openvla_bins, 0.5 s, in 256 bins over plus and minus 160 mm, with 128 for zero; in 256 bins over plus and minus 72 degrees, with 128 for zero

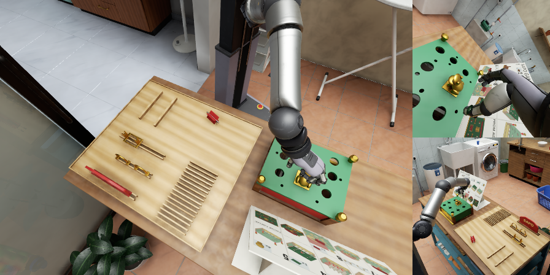R 267 96 573, 5 50 86, 81 49 -33, 60, tips 12 3 105, 20 76 105, 5 75 106, -9 34 55. Base. Camera 748, -3 -48 -88

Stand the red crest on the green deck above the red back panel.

55 121 119 130 145 158 192 128 128 128 128 128 128 128 128 128 128 128 128 128 128 128
